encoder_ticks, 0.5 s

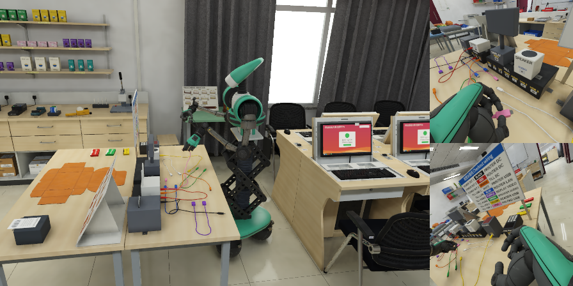R joints -8 39 26 107 107 -76 10, 400 -287 216, -13 90 -41, 99 14 0, 11, tips 17 28 107, 17 65 108, 6 43 74, -10 40 66, -21 39 59. L joints 3 9 -24 127 -29 -94 93, 457 161 123, 47 -22 -85, -42 -91 1, 2, tips 17 -35 107, 19 -59 109, 7 -45 62, -10 -42 56, -22 -42 51. Torso joints 300. Base. Camera 592 2180 934, -16 -92 -35, -99 16 3
1956,2495,2348,3266,3268,1188,2160,11,17,28,107,17,65,108,6,43,74,-10,40,66,-21,39,59,2087,2154,1774,3497,1715,983,3101,2,17,-35,107,19,-59,109,7,-45,62,-10,-42,56,-22,-42,51,300,0,0,2048

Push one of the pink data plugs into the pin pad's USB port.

1956,2496,2348,3265,3268,1187,2160,12,17,28,107,17,65,108,6,44,74,-10,40,66,-21,39,60,2090,2154,1774,3496,1718,980,3097,0,21,-61,86,24,-32,87,7,-45,62,-10,-41,57,-21,-42,51,300,0,-1,2048
